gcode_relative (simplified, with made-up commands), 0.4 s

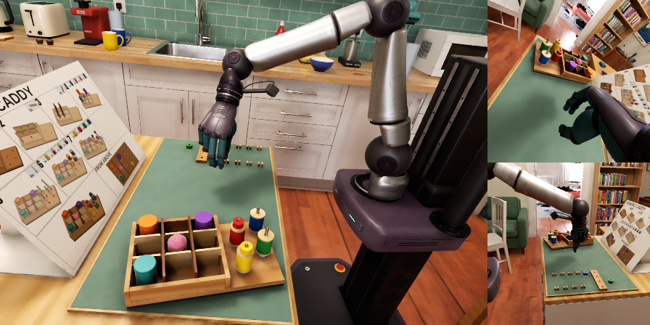R 510 9 939, 0 0 -100, 40 92 0, 28, tips 15 25 124, 23 68 125, 7 69 125, -10 40 66, -21 39 60. Base. Camera 551 626 1310, -13 -84 -52, -99 10 10

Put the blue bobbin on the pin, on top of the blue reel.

G91 G1 X8.5 Y-77.2 Z-23.6 A0.2 B-0.1 C11.5 S28.7
